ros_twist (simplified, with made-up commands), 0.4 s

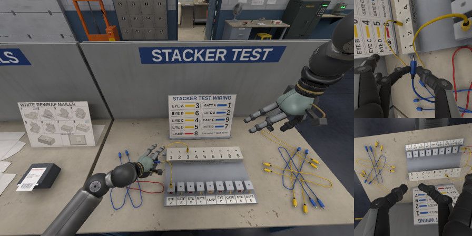R 443 -346 436, 0 0 -100, 0 100 0, 23, tips 0 -21 145, 23 103 129, 0 19 146, -23 103 129. L 467 108 142, 59 -34 -74, -72 20 -67, 9, tips 0 15 145, 23 -77 145, 0 -12 146, -23 -78 146. Base. Head 0 45. Camera 135 -1 793, 71 0 -71, 0 -100 0

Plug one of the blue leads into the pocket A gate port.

right_twist: {linear: {x: 0.000, y: 0.000, z: 0.000}, angular: {x: 0.00, y: 0.00, z: 0.00}}
right_gripper: {position: 0.023}
right_thumb: {thumb_x: 0.000, thumb_y: 0.000, thumb_z: 0.000}
right_index: {index_x: 0.000, index_y: 0.000, index_z: 0.000}
right_middle: {middle_x: 0.000, middle_y: 0.000, middle_z: 0.000}
right_ring: {ring_x: 0.000, ring_y: 0.000, ring_z: 0.000}
left_twist: {linear: {x: -0.049, y: -0.065, z: 0.024}, angular: {x: 0.48, y: -0.33, z: -0.43}}
left_gripper: {position: 0.000}
left_thumb: {thumb_x: 0.000, thumb_y: 0.000, thumb_z: 0.000}
left_index: {index_x: 0.000, index_y: 0.000, index_z: 0.000}
left_middle: {middle_x: 0.000, middle_y: 0.000, middle_z: 0.000}
left_ring: {ring_x: 0.000, ring_y: 0.000, ring_z: 0.000}
cmd_vel: {linear: {x: 0.000, y: 0.000}, angular: {z: 0.000}}
head: {pan: 0.00, tilt: 0.00}
